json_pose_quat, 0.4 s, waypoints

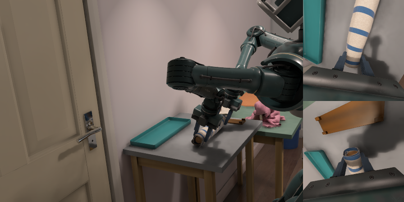R 394 -99 44, 36 10 -93, -93 -1 -36, 41. L 393 113 45, 37 -10 -92, -93 -1 -38, 40. Base. Camera -193 1271 570, 56 -79 -27, -83 -55 -10
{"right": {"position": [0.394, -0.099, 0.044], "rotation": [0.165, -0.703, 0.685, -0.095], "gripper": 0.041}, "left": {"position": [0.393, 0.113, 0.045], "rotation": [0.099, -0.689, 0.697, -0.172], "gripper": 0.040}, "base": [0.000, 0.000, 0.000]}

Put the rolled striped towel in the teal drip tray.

{"right": {"position": [0.506, -0.078, 0.091], "rotation": [0.167, -0.702, 0.685, -0.097], "gripper": 0.028}, "left": {"position": [0.502, 0.136, 0.094], "rotation": [0.100, -0.684, 0.702, -0.170], "gripper": 0.028}}
